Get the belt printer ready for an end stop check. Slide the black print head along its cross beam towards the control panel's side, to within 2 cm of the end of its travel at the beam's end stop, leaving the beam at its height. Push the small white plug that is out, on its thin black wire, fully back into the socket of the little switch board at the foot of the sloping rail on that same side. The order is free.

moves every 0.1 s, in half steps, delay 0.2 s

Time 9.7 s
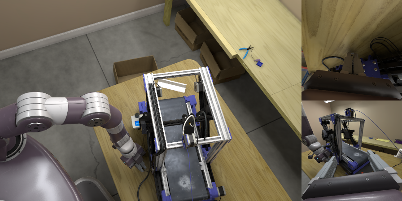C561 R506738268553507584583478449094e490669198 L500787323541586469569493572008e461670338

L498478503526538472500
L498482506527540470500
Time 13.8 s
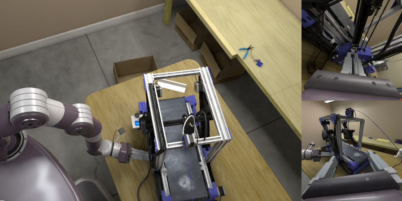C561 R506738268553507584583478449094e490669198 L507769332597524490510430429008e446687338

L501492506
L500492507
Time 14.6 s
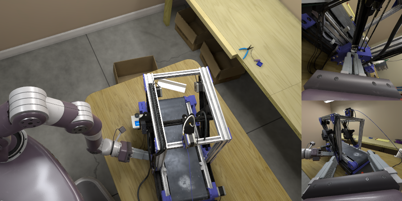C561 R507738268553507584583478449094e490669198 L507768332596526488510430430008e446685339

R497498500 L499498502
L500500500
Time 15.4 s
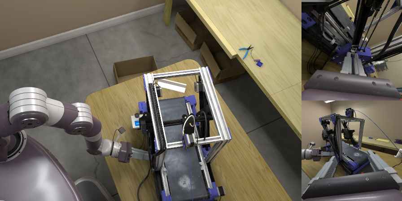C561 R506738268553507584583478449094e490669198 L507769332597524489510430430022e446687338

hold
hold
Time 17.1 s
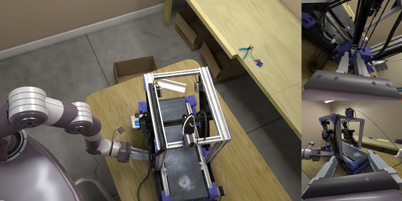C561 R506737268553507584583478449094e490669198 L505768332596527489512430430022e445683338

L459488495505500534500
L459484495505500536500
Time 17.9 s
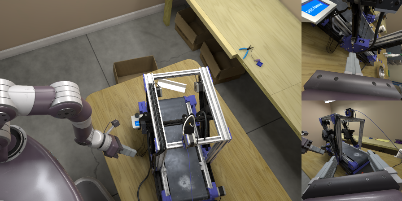C561 R506737268553507584583478449094e490669198 L490756334579561487532443424000e439650342

L481398546515528486500
L484396548522532484500
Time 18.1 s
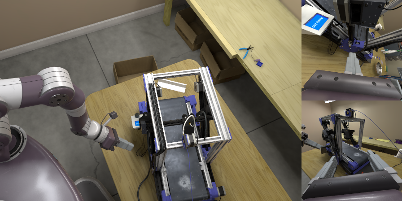C561 R506737268553507584583478449094e490669198 L487745338579558482524444421000e433641347

L491396548526534482500
L501402548533536482500
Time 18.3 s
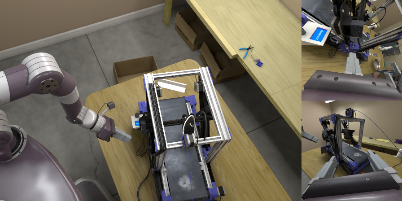C561 R506737268553507584583478449094e490669198 L485735343580556478512449415000e426633350

L510406547540540483500
L518410546542542484500
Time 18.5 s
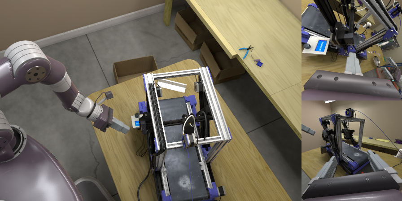C561 R506737268553507584583478449094e490669198 L484724348580553474499458409000e421626351

L521416546545540486500
L522422544547540487500
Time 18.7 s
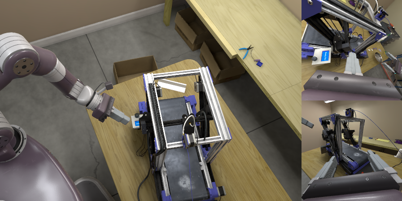C561 R506737268553507584583478449094e490669198 L486714353579553470483473405000e417620350

L519426542548538489500
L522432541549538491500
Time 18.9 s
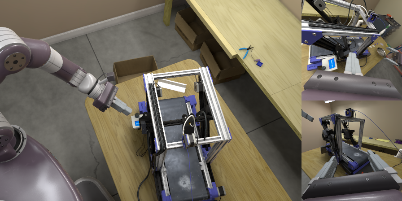C561 R506737268553507584583478449094e490669198 L488705358577555468468491406000e415616349

L526438539549536494500
L534452535550538497500
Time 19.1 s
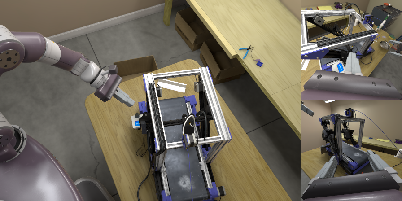C561 R506737268553507584583478449094e490669198 L490697362575558468455509411000e413613348

L542466531550538497500
L554484525548540499500
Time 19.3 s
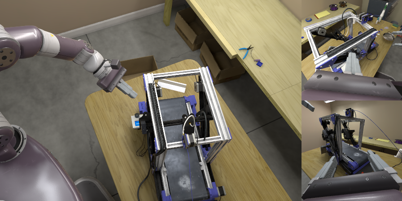C561 R506737268553507584583478449094e490669198 L494691366571563469443525422000e414612348

L563498519544540501500
L573512512536532502500
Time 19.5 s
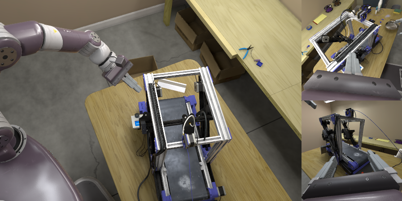C561 R506737268554507584583478449094e490669198 L499688369567569471433539437000e418612348

L581524505526522502500
L585532496514512501500
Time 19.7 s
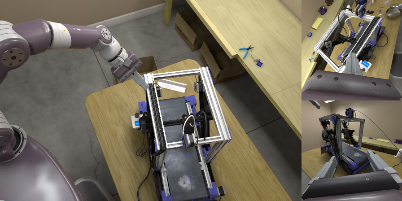C561 R506737268554507584583478449094e490669198 L506689371562574473424547454000e424615350

L586536492
L586538489
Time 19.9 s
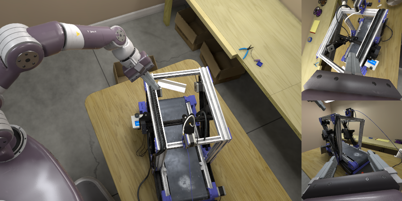C561 R506737268554507584583478449094e490669198 L515692372559577475421549464000e431620351

L584540488
L575544486
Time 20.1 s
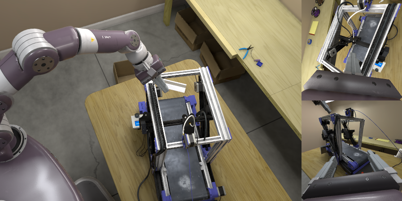C561 R506737268554507584583478449094e490669198 L525696371558577475420549465000e438626353

L564548485
L550552483
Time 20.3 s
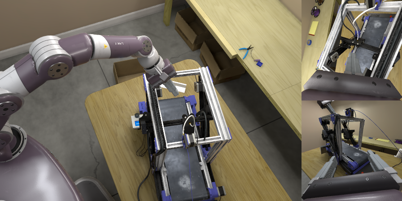C561 R506737268554507584583478449094e490669198 L534700369558577475420549465000e445634353

R497498500 L542550481
L529540484
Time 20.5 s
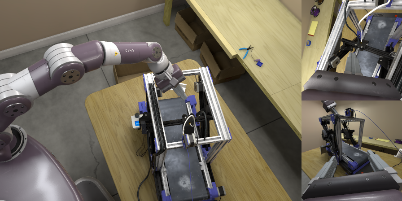C561 R506738268554508584583478449094e490669198 L541705368559577475420549465000e449640353

L517526490
L506512495
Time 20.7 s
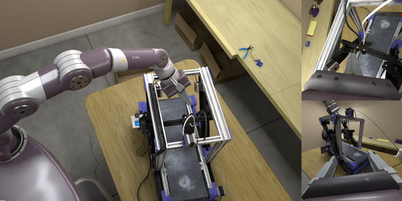C561 R506738268554507584583478449094e490669198 L545711366559577475420549465000e452645353

hold
hold
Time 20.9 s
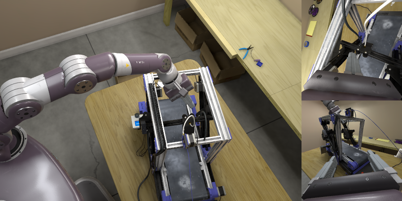C561 R506738268553507584583478449094e490669198 L547713365559577475421550465000e453647353

hold
L504506498
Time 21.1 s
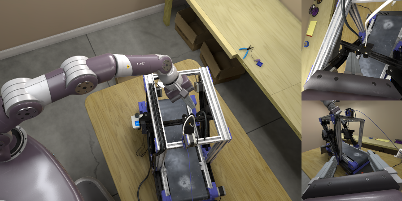C561 R506737268553507584583478449094e490669198 L547713365559577475421550465000e453647353

L511512496
L520522490
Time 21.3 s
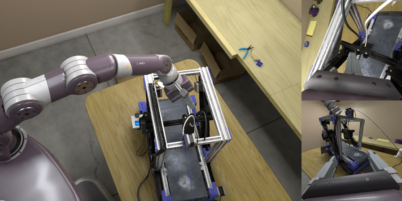C561 R506737268553507584583478449094e490669198 L547713365559577475421550464000e454648353

L525530486
L524534485500502500500
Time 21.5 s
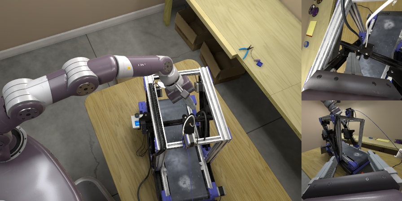C561 R506737268553507584583478449094e490669198 L549715364559577475421550464000e455651352

L515528486
L497520490500502503500
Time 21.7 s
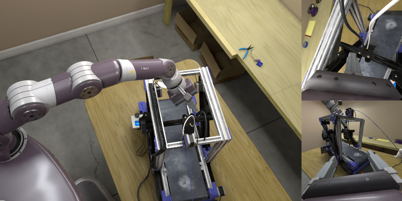C561 R506738268553507584583478449094e490669198 L552719363559577475421549465000e458657352

L480508493500504507500
L468502493499506512500
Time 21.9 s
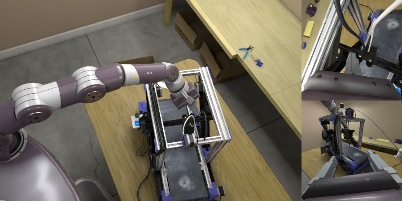C561 R506738268553507584583478449094e490669198 L554722361558577474420549465000e458659351

L459500492498506516500
L453498493497508520500
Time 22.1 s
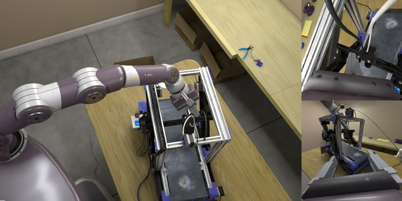C561 R506738268553507584583478449094e490669198 L552723361555579473418546467000e458657352

L452498494496510522500
L453496493495512524500
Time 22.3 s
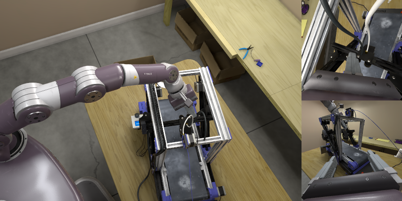C561 R506738268553507584583478449094e490669198 L548723360550582472414541468000e458656352

L453496493495512526500
L454496495496512529500
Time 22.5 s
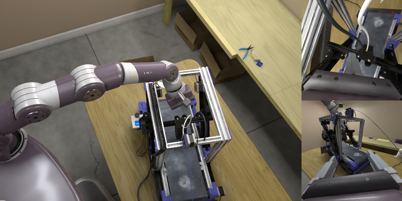C561 R506738268553507584583478449094e490669198 L543723359542585468410533471000e458656352

L458496496496512529500
L465498497496510522500
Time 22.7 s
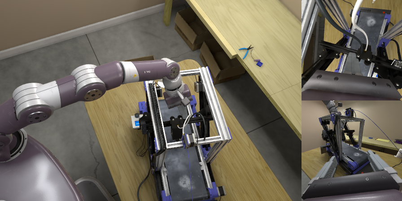C561 R506738268553507584583478449094e490669198 L539723358531588465406523475000e459658353

L474498498496508515500
L482498497498504509500
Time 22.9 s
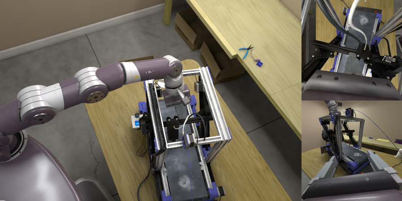C561 R506738268553507584583478449094e490669198 L535723358521590463403513478000e460664353

hold
hold
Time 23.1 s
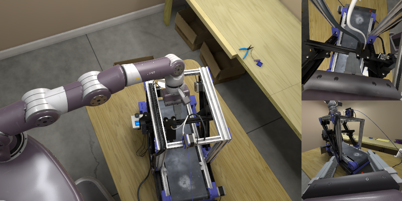C561 R506738268553507584583478449094e490669198 L533723358516591461402509480000e461670354

hold
L500496503501500496500e500484500
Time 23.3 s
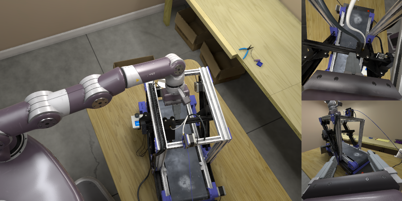C561 R506738268553507584583478449094e490669198 L533723358515591462402508480000e461670354

L505488506500498493500e494468501
L512468514501496488500e492450504
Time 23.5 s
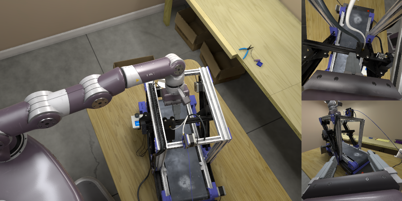C561 R506737268553507584583478449094e490669198 L533723358516591462402509480000e461669354

L513450522502494484500e488444509
L512430531503492482500e486442512
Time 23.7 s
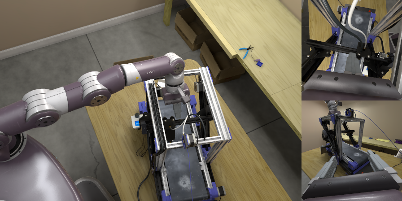C561 R506737268553507584583478449094e490669198 L534720359520590462403512479000e460664354

L504418538502492484540e482450511
L497404538502494484540e474432511
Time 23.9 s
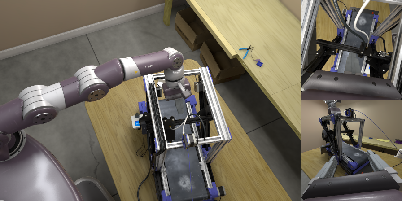C561 R506738268553507584583478449094e490670198 L536714362526589464405519476000e458658355

L484412528502494487540e466416505
L470414517502494487540e454394495
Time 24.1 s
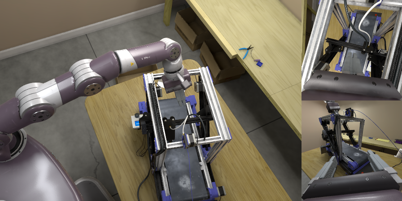C561 R506737268553507584583478449094e490669198 L536704367533588465406524474034e456651357

L460424507502494487540e446394489
L460442503502496491521e452422487
